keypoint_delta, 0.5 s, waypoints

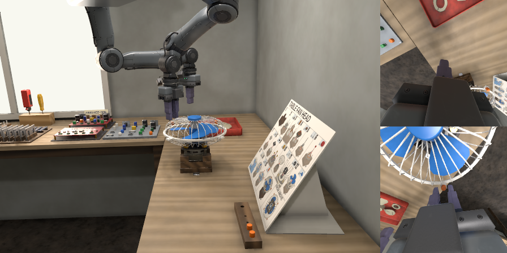R -83 285 1229, 0 100 1, -71 0 -71, 23. L -9 266 1451, 0 100 -1, 81 0 -59, 0. Base. Camera 473, -1 26 97, 100 4 0

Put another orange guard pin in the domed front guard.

R523471407506501492495501505 L501500499499500501498500501 B500500500
